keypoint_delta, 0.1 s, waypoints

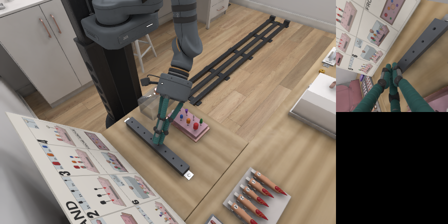R -55 518 311, -33 66 -67, -66 35 67, 7. Base. Camera 577, -3 78 63, 100 4 0

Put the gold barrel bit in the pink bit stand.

R503474507497501503506497494 B500500500
